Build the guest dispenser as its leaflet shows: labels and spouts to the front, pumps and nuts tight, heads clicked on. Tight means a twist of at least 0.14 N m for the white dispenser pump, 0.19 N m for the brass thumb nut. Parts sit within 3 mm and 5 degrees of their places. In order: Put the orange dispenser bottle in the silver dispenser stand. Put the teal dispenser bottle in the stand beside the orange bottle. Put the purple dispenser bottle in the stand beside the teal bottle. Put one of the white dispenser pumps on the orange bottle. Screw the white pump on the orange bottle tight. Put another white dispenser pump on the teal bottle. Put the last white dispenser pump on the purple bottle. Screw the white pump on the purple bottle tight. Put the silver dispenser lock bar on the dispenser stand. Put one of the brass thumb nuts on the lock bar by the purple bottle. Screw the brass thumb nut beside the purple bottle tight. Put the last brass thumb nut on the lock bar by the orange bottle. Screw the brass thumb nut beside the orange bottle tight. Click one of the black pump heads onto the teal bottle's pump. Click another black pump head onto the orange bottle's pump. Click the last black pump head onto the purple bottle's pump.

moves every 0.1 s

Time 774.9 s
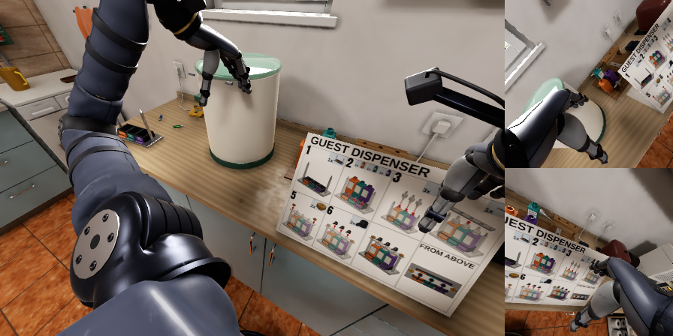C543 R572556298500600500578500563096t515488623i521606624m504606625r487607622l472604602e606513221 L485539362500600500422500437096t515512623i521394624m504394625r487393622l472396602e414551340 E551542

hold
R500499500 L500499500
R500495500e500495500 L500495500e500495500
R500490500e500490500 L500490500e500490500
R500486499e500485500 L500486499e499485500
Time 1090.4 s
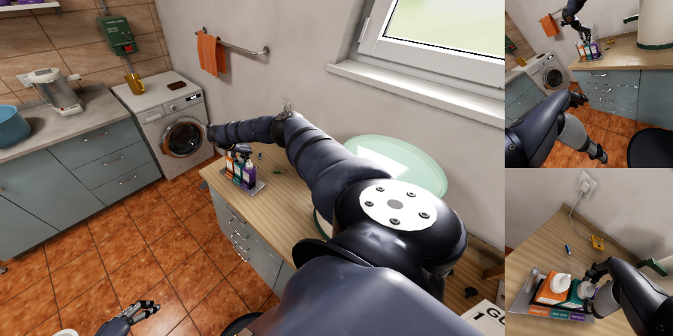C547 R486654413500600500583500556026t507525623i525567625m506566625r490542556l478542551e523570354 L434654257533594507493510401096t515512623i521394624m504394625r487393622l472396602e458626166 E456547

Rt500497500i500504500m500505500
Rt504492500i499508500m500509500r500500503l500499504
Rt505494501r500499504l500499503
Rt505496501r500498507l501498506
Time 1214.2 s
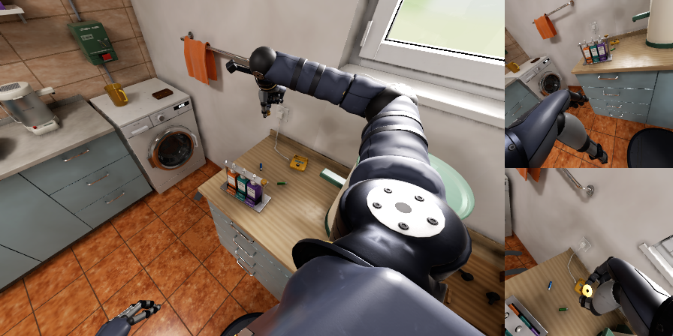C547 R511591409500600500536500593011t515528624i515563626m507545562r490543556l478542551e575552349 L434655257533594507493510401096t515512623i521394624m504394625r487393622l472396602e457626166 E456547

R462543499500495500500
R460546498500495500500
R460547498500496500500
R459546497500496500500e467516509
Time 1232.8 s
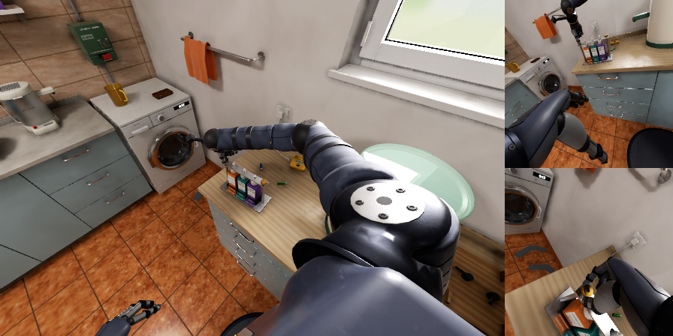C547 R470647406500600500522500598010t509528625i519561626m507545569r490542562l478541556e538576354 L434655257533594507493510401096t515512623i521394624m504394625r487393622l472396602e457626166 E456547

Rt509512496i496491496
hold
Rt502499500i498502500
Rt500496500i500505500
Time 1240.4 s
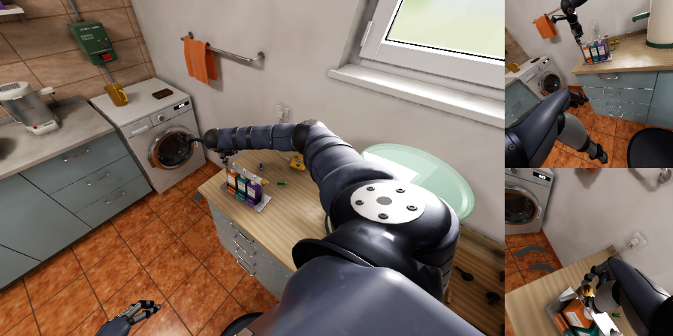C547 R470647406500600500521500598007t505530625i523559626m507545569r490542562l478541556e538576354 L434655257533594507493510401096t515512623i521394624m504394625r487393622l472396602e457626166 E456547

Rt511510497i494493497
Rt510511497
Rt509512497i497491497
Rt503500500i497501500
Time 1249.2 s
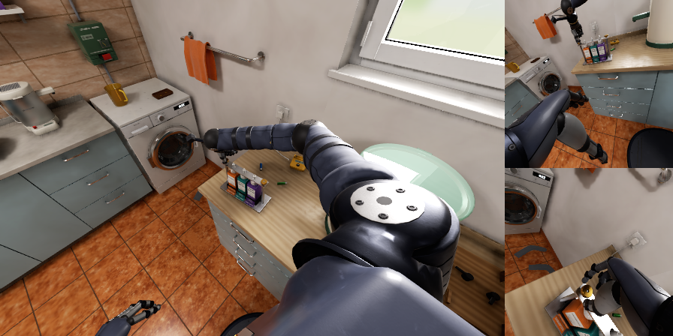C547 R470647406500600500522501598012t502527624i528563625m507545569r490542562l478541556e537576354 L434655257533594507493510401096t515512623i521394624m504394625r487393622l472396602e457626166 E456547

Rt495509500i504492500
Rt503510500i497491499
Rt509511499i493488497
Rt511508500i494492498
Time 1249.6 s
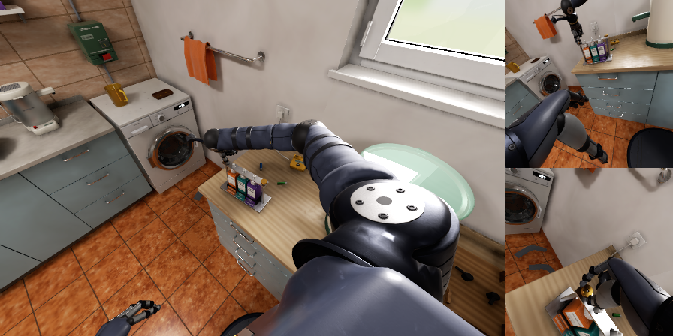C547 R470647406500600499522501598001t500534624i527555625m507545569r490542562l478541556e537576354 L434655257533594507493510401096t515512623i521394624m504394625r487393622l472396602e457626166 E456547

hold
Rt510507499i496494497
Rt511507498i496494497
Rt511508497i495494496
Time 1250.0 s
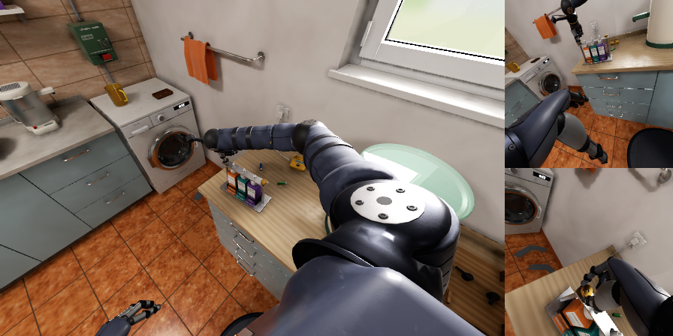C547 R470647406500600500521501598006t504531625i525558626m507545569r490542562l478541556e538576354 L434655257533594507493510401096t515512623i521394624m504394625r487393622l472396602e457626166 E456547

Rt511509497i494493497
R500500500t511510497i494493497
Rt510511497
Rt509512497i497491497
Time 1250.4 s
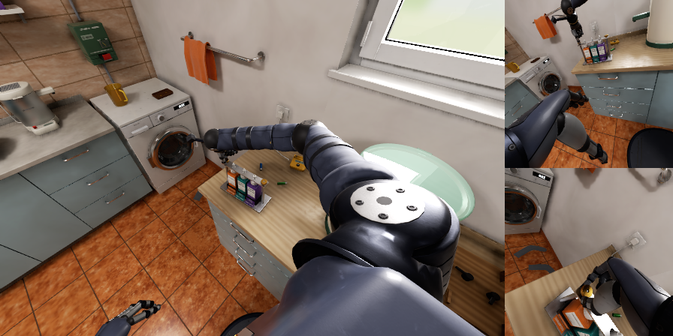C547 R470647406500600500522500598010t512528625i518562626m507545569r490542562l478541556e537576354 L434655257533594507493510401096t515512623i521394624m504394625r487393622l472396602e457626166 E456547

Rt503500500i497501500
Rt502498499i499504500
Rt501496499i500505500
Rt498497500i502504500
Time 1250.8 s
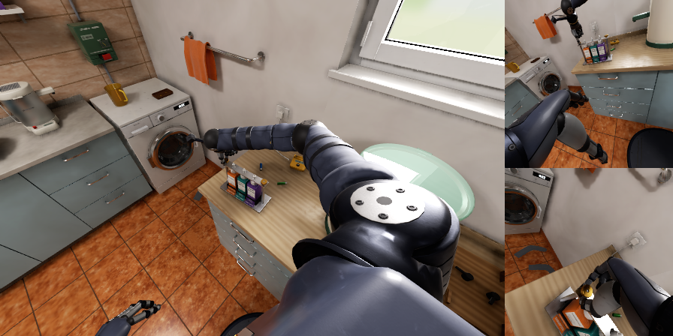C547 R470647406500600500522500598016t514525624i516566626m507545569r490542562l478541556e538576354 L434655257533594507493510401096t515512623i521394624m504394625r487393622l472396602e457626166 E456547

Rt492500500i507501500
Rt487504500i512496500
Rt487508500i513493500
Rt492508500i507492500
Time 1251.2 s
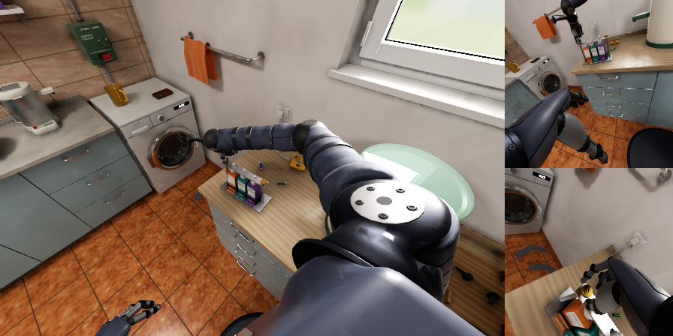C547 R470647406500600500522501598009t500529624i530562626m507545569r490542562l478541556e537576354 L434655257533594507493510401096t515512623i521394624m504394625r487393622l472396602e457626166 E456547

Rt500509500i500491499
Rt507511499i494489497
Rt510511499i494489497
Rt511507500i496494498
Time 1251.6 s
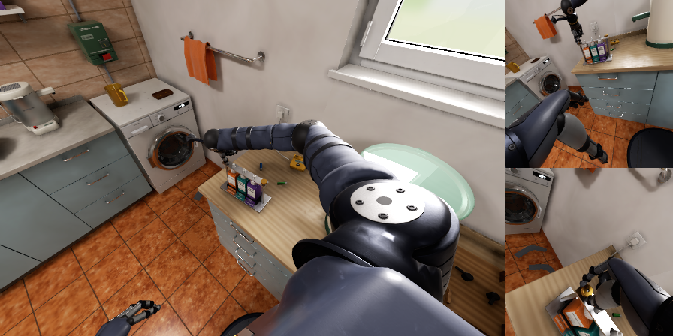C547 R470647406500600499522501598001t501534624i527555625m507545569r490542562l478541556e537576354 L434655257533594507493510401096t515512623i521394624m504394625r487393622l472396602e457626166 E456547

Rt510506499i496494497
Rt510506499i495494497
Rt511507498i495494497
Rt511508498i494494497
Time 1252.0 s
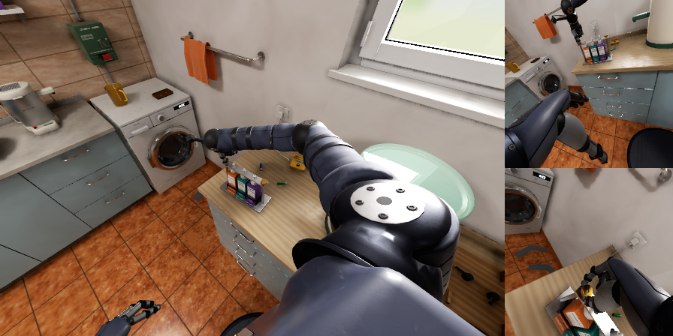C547 R470647406500600500522501598006t505530625i524558626m507545569r490542562l478541556e538576353 L434655257533594507493510401096t515512623i521394624m504394625r487393622l472396602e457626166 E456547

Rt511509497i494493497
Rt511511497i495492497
Ri496491497
Rt508512497
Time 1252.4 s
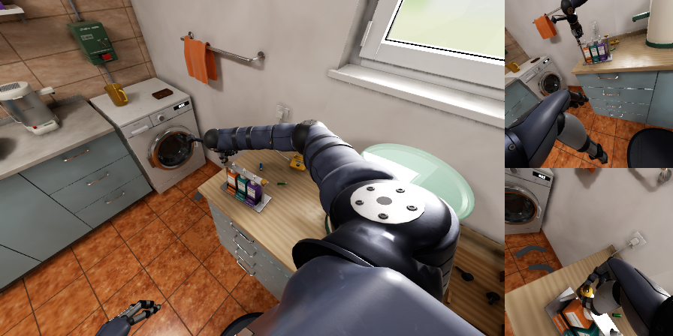C547 R470647406500600500522500598011t513528625i516562626m507545569r490542562l478541556e537576353 L434655257533594507493510401096t515512623i521394624m504394625r487393622l472396602e457626166 E456547

Rt502499499i498502500
Rt501496499i500505500
Rt499496500i501505500
Rt494498500i505502500
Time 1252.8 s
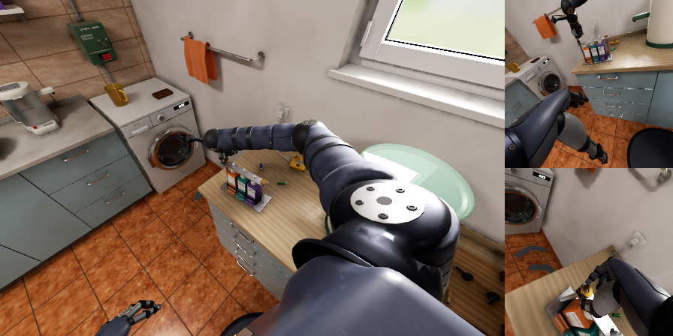C547 R470647406500600500522500598016t514525624i516566626m507545569r490542562l478541556e538576354 L434655257533594507493510401096t515512623i521394624m504394625r487393622l472396602e457626166 E456547

Rt489502500i511498500
Rt486507500i513494500
Rt490509500i510492500
Rt497509500i503492499
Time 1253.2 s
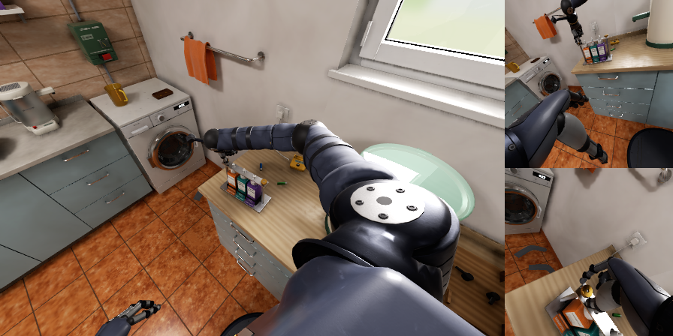C547 R470647406500600500522501598007t499531625i531560626m507545569r490542562l478541556e537576353 L434655257533594507493510401096t515512623i521394624m504394625r487393622l472396602e457626166 E456547

Rt505510499i496490498
Rt509511499i493489497
Rt510507500i495493498
Rt510507499
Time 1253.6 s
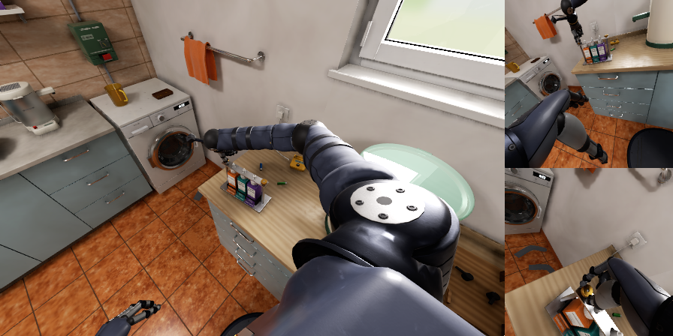C547 R470647406500600500522501598002t501534625i527556626m507545569r490542562l478541556e537576354 L434655257533594507493510401096t515512623i521394624m504394625r487393622l472396602e457626166 E456547

Rt510507499i496494497
Rt511507498i495494497
Rt511508498i494494497
Rt511509497i494493496
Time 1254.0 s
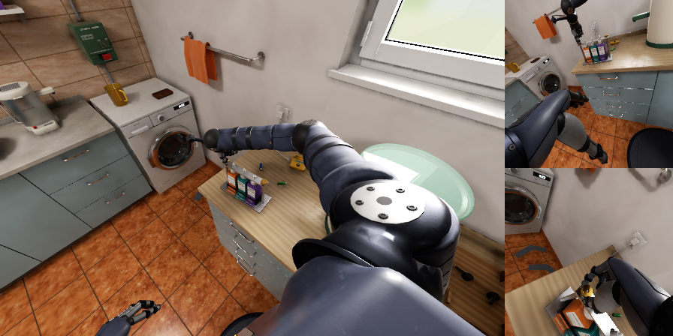C547 R470647406500600500521500598007t505530625i524559626m507545569r490542562l478541556e537576354 L434655257533594507493510401096t515512623i521394624m504394625r487393622l472396602e457626166 E456547

Rt511510497i495492497
Rt510511497i496491497
Rt509512497i497491497
Rt503500500i497501500
